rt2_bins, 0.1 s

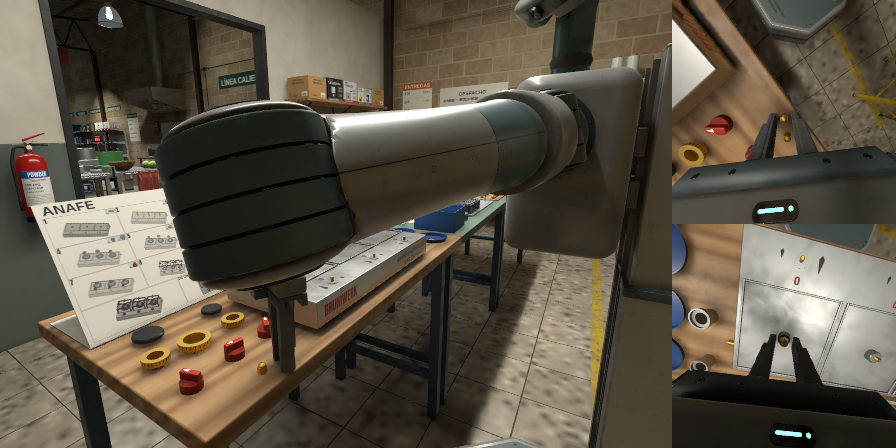R 583 -168 104, 0 0 -100, -7 100 0, 30. L 402 418 14, 0 0 -100, -89 46 0, 27. Base. Camera 8 813 375, 56 -80 -23, -82 -57 -3

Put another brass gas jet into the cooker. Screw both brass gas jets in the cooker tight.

0 128 128 128 128 128 128 255 128 128 128 128 128 128 255 128 128 128
